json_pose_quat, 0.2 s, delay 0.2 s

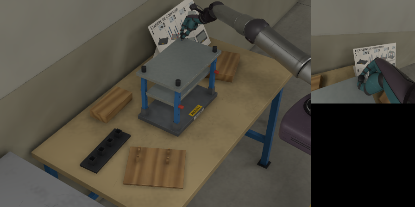R 866 -135 309, 25 43 -87, 87 -50 0, 8, tips 15 30 124, 16 61 126, 6 44 66, -10 42 59, -22 40 53. Base. Camera -461 1448 1564, 53 -56 -63, -72 -69 0
{"arm": {"position": [0.866, -0.135, 0.309], "rotation": [0.131, -0.836, -0.485, -0.224], "gripper": 0.008, "thumb": [0.015, 0.030, 0.124], "index": [0.016, 0.061, 0.126], "middle": [0.006, 0.044, 0.066], "ring": [-0.010, 0.042, 0.059], "little": [-0.022, 0.040, 0.053]}, "base": [0.000, 0.000, 0.000]}

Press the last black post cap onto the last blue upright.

{"arm": {"position": [0.866, -0.135, 0.303], "gripper": 0.000, "thumb": [0.016, 0.035, 0.123], "index": [0.017, 0.056, 0.124], "ring": [-0.010, 0.041, 0.059]}}
